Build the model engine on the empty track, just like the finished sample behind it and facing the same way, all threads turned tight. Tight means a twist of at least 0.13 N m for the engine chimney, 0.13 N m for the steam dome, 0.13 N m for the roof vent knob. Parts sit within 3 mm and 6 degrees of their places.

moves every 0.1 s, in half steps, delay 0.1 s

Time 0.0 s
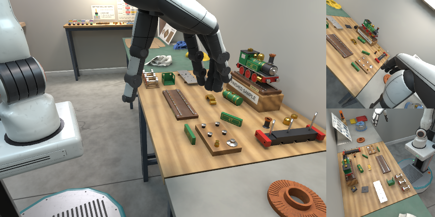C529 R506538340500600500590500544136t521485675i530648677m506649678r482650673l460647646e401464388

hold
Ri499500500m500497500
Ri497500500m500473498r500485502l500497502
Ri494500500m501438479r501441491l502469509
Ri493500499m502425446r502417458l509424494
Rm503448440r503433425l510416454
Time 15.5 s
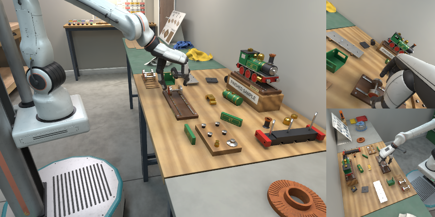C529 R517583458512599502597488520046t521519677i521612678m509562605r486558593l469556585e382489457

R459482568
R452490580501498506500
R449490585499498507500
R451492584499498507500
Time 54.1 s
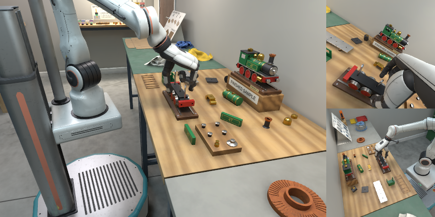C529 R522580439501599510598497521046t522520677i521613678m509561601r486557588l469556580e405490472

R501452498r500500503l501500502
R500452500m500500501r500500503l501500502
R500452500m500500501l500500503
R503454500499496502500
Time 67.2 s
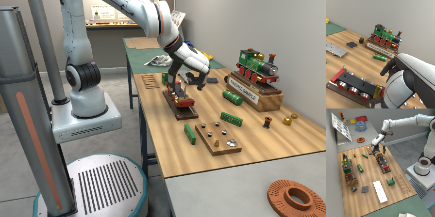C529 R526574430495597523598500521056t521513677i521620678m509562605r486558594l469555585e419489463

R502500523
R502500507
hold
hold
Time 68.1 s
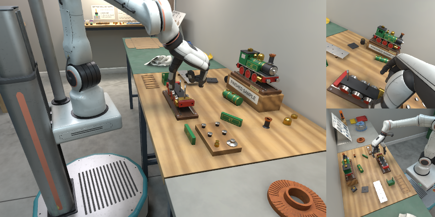C529 R527574432495597523598500521072t521504678i525631679m508564628r486558594l469555585e418489464

Rt500489498i506509498m502558521
Ri503505499m502530502
Rm501515499
hold
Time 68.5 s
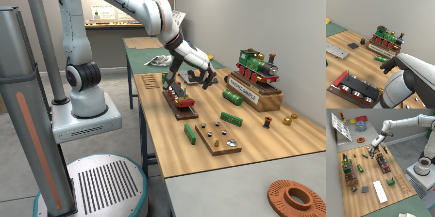C529 R527575432495597523598500521136t521485675i534648677m509640678r486558594l469555585e418489464

hold
hold
hold
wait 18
R502488520497500500500t500509501i500492501m500495500
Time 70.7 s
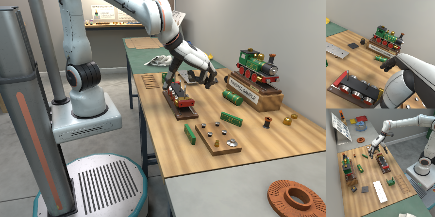C529 R527574432495597523598500521136t521484675i534649677m509649678r486558594l469555585e418489464

R504476542496500499500t500515501i500487501m500490500
R507464566494498498500t500516501i500486500m500487500
R510458581494498498500t500513500i500488500m500487500
R510456591494500498500t500513500i500487500m500487500
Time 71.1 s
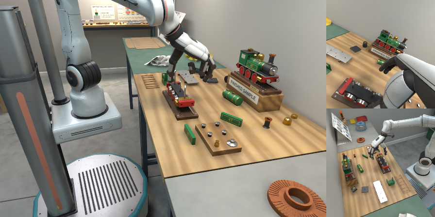C529 R528569443495598519598501522112t521501676i534633678m509636678r486558594l469555585e413489467

R510460597493500496500t500514500i500487500m500488500
R512472604493500496500t500507500i500488500m500488500
R512490604494500498500t500504500i500494500m500490500
R512512604494500498500t500503500i500497500m500495500
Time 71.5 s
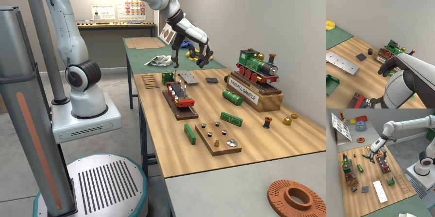C529 R531562467496599513598501521081t521515676i534616678m509618678r486558594l469555585e402490468

R513526602493498496500t500501500m500499500
R512534601495498496500t501509500i500494500m500497500r500500497l501501498
R512536601495500496500t500502500i500499500m500499500r500499500l501500500
R512538601494500498500t500508500i500496500m500495500r500500498l501500498
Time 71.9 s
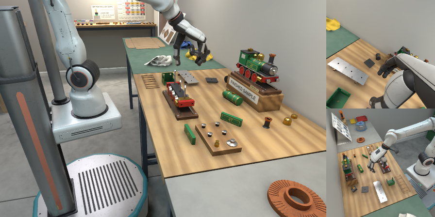C529 R534568486498600508598501522072t522520676i534613678m509615678r486558592l470556584e402490464

R512536601494500498500t500497500i500502500m500500501r500500502l500500501
R513538600495500496500i500502500m500501500r500500501
R511540596495498496500
R510548584495498496500
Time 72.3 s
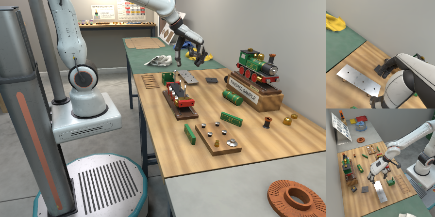C529 R537577511499600501598500522075t521519676i534614678m509615678r486557594l470556585e412489463

R507554563497500497500
R503554534
R501548508
R500530497
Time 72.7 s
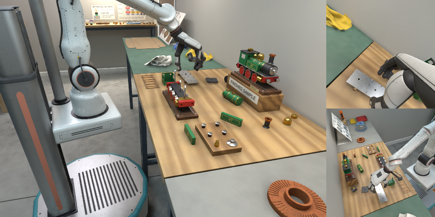C529 R538588520500600499597500522075t522518676i534615678m509615678r486557594l470556585e420489466

hold
hold
hold
R498500499
R498502499
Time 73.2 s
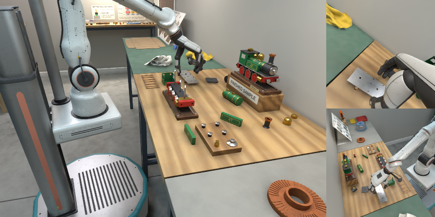C529 R538589520501600500598499522075t522518676i534615678m509615678r486557594l470556585e420489466

R500516497
R500530497
R498532499
R498526499
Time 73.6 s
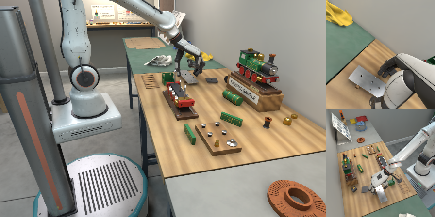C529 R538594520500600500598500522075t522518676i534615678m509615678r486557594l470556585e421489466

R498514499
hold
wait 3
R500498497
hold
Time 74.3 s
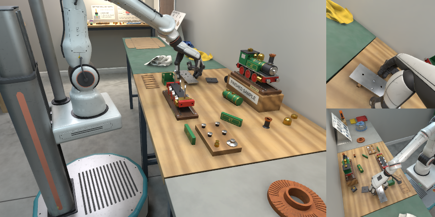C529 R538596520501600500598499522075t522518676i534615678m509615678r486557594l470556585e422489467

R500498497
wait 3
Rt500506500i500495500m500495500
hold
Ri500495500m500495500
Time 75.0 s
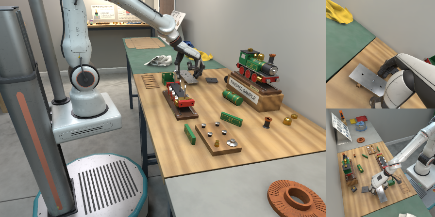C529 R538596519501600500598499522073t522519676i534614678m509614678r486557594l470556585e422489467

Rt500504500i500495500m500495500
Ri500495500m500495500
Rt500503500i500495500m500495500
Rt500504500i500496500m500495500
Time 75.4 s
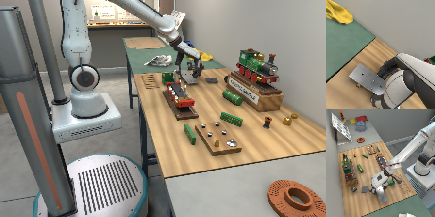C529 R538596519501600500598499522060t522526677i534606678m509607678r486557594l470556585e422489467

Rt500499500i500501500m500495500
Rt500509499i500497499m500497499r500500499l500500499
Rt501520497i499491499m500493498r500500496l501500496
Rt502529494i499487498m500489496
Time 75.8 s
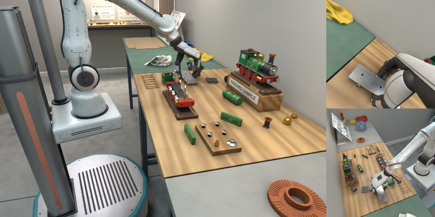C529 R538596519501600500598499522057t522525677i534604678m509603678r486557593l470556584e422489467

Rt502527494r500500496l501501496
R499490494t502528494i499485497m499486496r500500496l501501496
R502472486r500500496
R504458464i498485497r500501496l500501497
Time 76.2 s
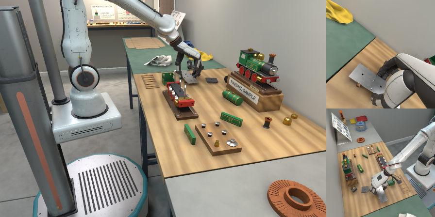C529 R538596519501600500597500522054t522528676i534604678m509604678r486557588l470557579e422489467

R507454438r499501496l500501497
R511454418
R513452409r499501497l500501497
R510452407
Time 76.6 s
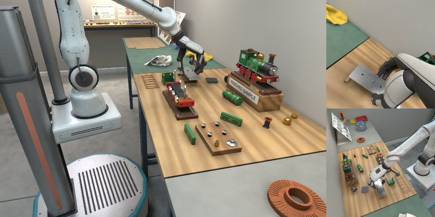C529 R540585504501600500598499522054t522528677i533604678m509603678r486558583l470558575e414489464

R506452406r500502498l500501498
R502454408
R497456404r500502498
R490458406497502500500
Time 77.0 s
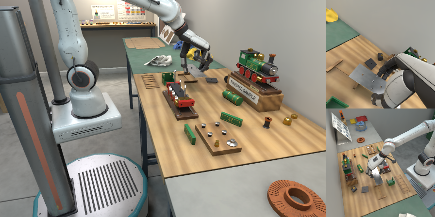C529 R541576487501600501597499522054t522528677i533604678m509603678r486559581l469559573e410489464

R484458406
R480458405
R480458405
R473462407
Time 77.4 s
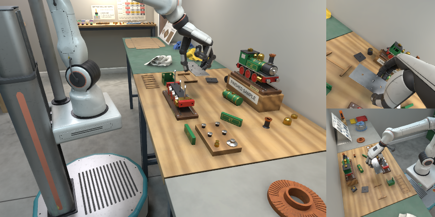C529 R538567466501600500598499522054t522528677i533604678m509603678r486560579l469559572e405489466

R461468410
R445480425
R430494444
R436512465
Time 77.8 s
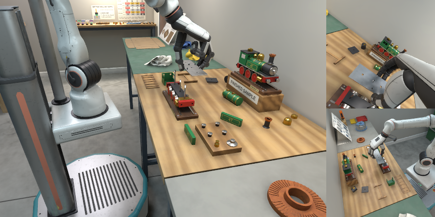C529 R530561447502600500598498522054t522528677i533603678m509603678r486560579l469559572e401490471

R463528482
R487532494
hold
hold
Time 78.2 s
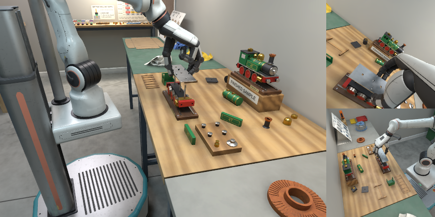C529 R521565442502600500598499521054t522528677i533603678m509603678r486560579l469559572e397492475

hold
hold
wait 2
R499500502
hold
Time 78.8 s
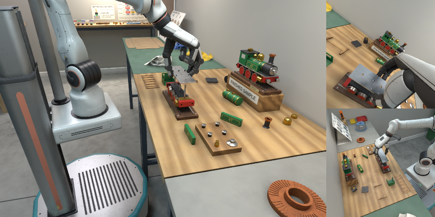C529 R521566442501600499598500521054t522528677i533603678m509603678r486560579l469559572e397492474

hold
hold
R498500499502500501500
R498502499503498503500
R500504500
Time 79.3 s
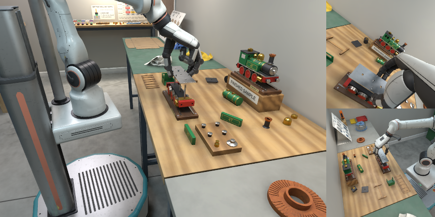C529 R521566442500600500598500522054t522528677i533603678m509603678r486560579l469559572e397491474

R500508500
R499512502
R500518500
R500528500
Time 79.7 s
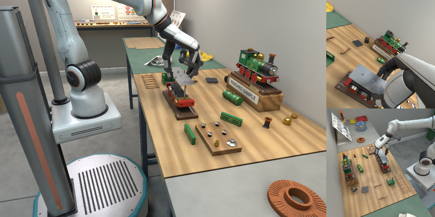C529 R521568442499600501597500522054t522528677i533603678m509603678r486560579l469559572e398491474

R498536499
R500538500
R500540500
R500538500
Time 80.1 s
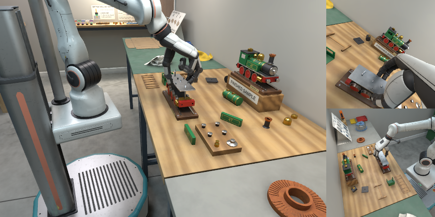C529 R521575442499600501597501522054t521528677i533603678m509603678r486560579l469559572e399491473

R498534499
R497526500
R497516500
hold
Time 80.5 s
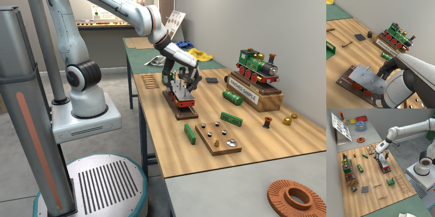C529 R521583442499600501597501522054t521528677i533603678m509603678r486560579l469559572e401490473

R498502499
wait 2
Rt501521496i499489498m500490498
Rt500507499i500496499m500497499
Rt500499500i500501500m500501500
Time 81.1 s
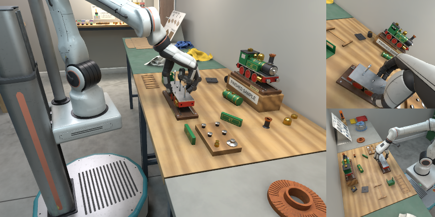C529 R521584442500600501598500522055t521528677i534604678m509604678r486560579l469559572e401490473

Rt500499500i500501500m500501500
Rt500499500i500502500m500502500
Rt500498500i500502500m500502500
Rt500495500i500505500m500505500r500499502l500499502
Rt500493500i500507500m500507500r500496504
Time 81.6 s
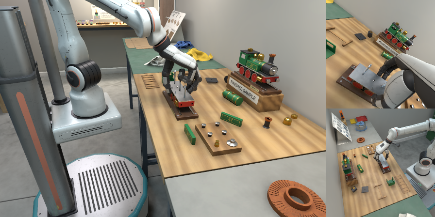C529 R520584442499600501597500522061t521525677i534607678m509607678r486560580l469559572e401490473

Rt500496500i500505500r500498508l501497507
Rr500499506l501499504
R500496500r500500504l502497505
R500480500r500500503l501498504
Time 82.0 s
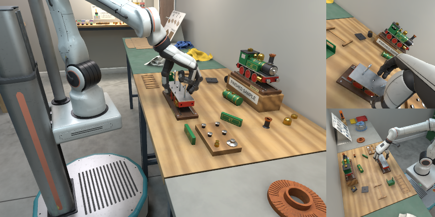C529 R520584442499600501597500522072t521520677i534613678m509613678r486557587l469557578e401490473

R500462500r500500503
R500450500r500500503l500500502
R503444500r500500503l500501502
R514436502503498500500r500500503
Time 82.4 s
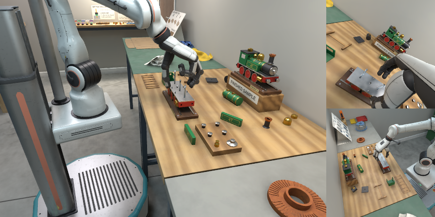C529 R520575442500600500598500522072t521520677i534613678m509613678r486557591l470555582e399491473

R535430505505496497500l500501502
R565450510509494495500
R591478516514492496500
R601512517515490494500l501500500
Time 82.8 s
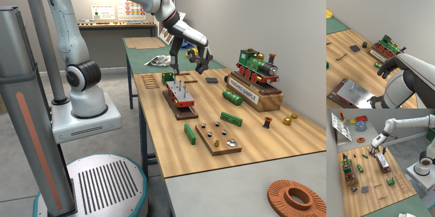C529 R534563445502600507596496526072t521520677i534613678m509613678r486557594l469556585e409489468

R601530517515490492500
R595538514515492492500
R584536515515494492500
R566528511509496492500
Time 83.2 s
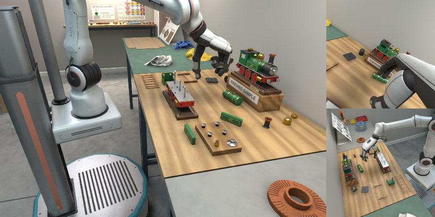C529 R552569448504599516594491532072t521520677i534613678m509613678r486557594l470556585e425489462

R545520506506496492500
R520510504
hold
R499500502
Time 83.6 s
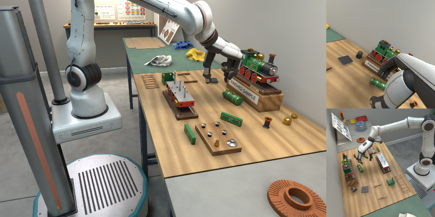C529 R561572450507598521593486534072t521520677i534613678m509613678r486557594l470556585e435491457

hold
Ri500501500
Rt500496501i499506502m499493498
Rt500486502i495517502m498475484
Rt500479501i493522501m499457459
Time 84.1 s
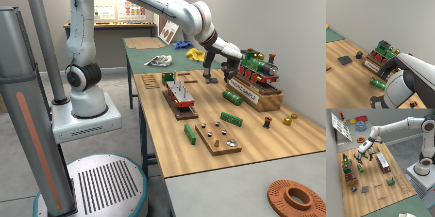C529 R561573450507598521593486534075t521517677i533618679m508608676r486557594l470556585e435491458

Rt501477499i492526497m501460441
Rt500479497i492518496m502481453
Ri495509497m501494474
Rm500499490
